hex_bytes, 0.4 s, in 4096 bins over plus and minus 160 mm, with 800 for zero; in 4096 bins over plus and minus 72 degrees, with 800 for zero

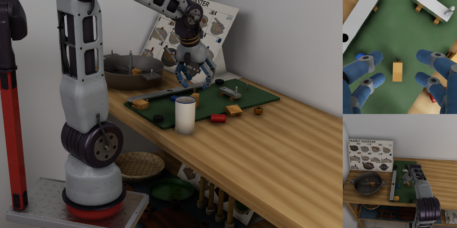R 91 561 1623, 18 93 33, 93 -5 -36, 45, tips 18 -31 147, 18 31 146, -18 30 147, -18 -31 147. Camera 656, 1 38 92, 100 -2 0

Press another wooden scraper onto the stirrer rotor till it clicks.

7F880982280C836860A30800800800800800800800800800800800800
